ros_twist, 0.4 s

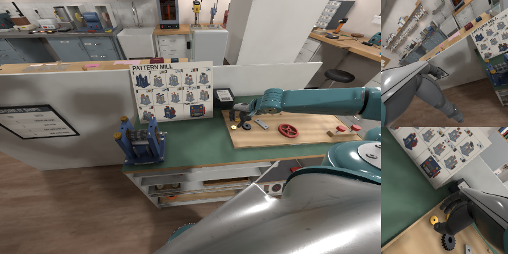R 403 -463 925, 0 0 -100, 99 -16 0, 36, tips 15 21 125, 24 72 125, 7 72 126. L 413 230 1322, 0 0 -100, -100 0 0, 96, tips 15 12 123, 21 -106 124, 4 -106 125. Base. Head -30 48. Camera 129 -39 1384, 58 -33 -74, -50 -87 0

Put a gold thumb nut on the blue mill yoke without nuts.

right_twist: {linear: {x: 0.003, y: 0.001, z: -0.085}, angular: {x: 0.00, y: 0.00, z: -0.02}}
right_gripper: {position: 0.036}
right_thumb: {thumb_x: 0.000, thumb_y: 0.000, thumb_z: 0.000}
right_index: {index_x: 0.000, index_y: 0.000, index_z: 0.000}
right_middle: {middle_x: 0.000, middle_y: 0.000, middle_z: 0.000}
left_twist: {linear: {x: 0.000, y: 0.000, z: 0.000}, angular: {x: 0.00, y: 0.00, z: 0.00}}
left_gripper: {position: 0.096}
left_thumb: {thumb_x: 0.000, thumb_y: 0.000, thumb_z: 0.000}
left_index: {index_x: 0.000, index_y: 0.000, index_z: 0.000}
left_middle: {middle_x: 0.000, middle_y: 0.000, middle_z: 0.000}
cmd_vel: {linear: {x: 0.000, y: 0.000}, angular: {z: 0.000}}
head: {pan: 0.00, tilt: 0.00}
